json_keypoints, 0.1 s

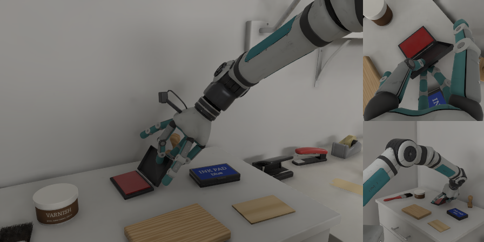R 455 644 920, -21 60 -77, 63 -52 -58, 3, tips 0 -7 146, 91 -30 145, 7 9 146, -6 9 146, -90 -29 145. Camera -162 411 1202, 92 28 -27, 29 -96 0
{"arm": {"points": [480.5, 572.0, 1012.2, 447.7, 649.9, 926.2, 462.1, 637.9, 912.9], "thumb": [0.0, -6.5, 146.3], "index": [91.2, -30.0, 144.7], "middle": [6.6, 9.2, 146.3], "ring": [-6.3, 8.6, 146.3], "little": [-89.8, -29.4, 144.5]}}

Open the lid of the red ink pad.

{"arm": {"points": [480.1, 572.2, 1009.9, 448.3, 649.3, 923.1, 460.8, 638.9, 911.5], "thumb": [0.0, 1.6, 141.7], "index": [91.8, -29.3, 144.4], "middle": [0.7, 1.0, 140.9], "ring": [-0.9, 1.2, 141.1], "little": [-89.6, -29.1, 144.8]}}
